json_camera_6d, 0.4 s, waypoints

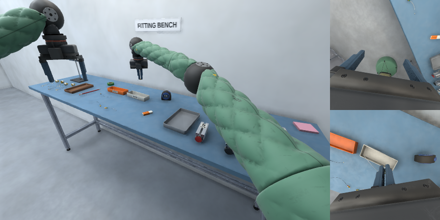R -169 -226 956, -1 76 65, 100 -3 5, 5. L -389 -129 556, 0 88 48, 97 -11 22, 110. Camera 420, 0 -88 -48
{"right": {"position": [-0.169, -0.226, 0.956], "rotation": [-0.061, -0.650, 0.758, 0.998, -0.029, 0.055], "gripper": 0.005}, "left": {"position": [-0.389, -0.129, 0.556], "rotation": [-0.248, -0.463, 0.851, 0.969, -0.114, 0.220], "gripper": 0.110}}

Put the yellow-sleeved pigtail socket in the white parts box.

{"right": {"position": [-0.161, -0.150, 0.989], "rotation": [-0.105, -0.649, 0.754, 0.994, -0.047, 0.098], "gripper": 0.004}, "left": {"position": [-0.389, -0.129, 0.557], "rotation": [-0.248, -0.463, 0.851, 0.969, -0.113, 0.221], "gripper": 0.110}}
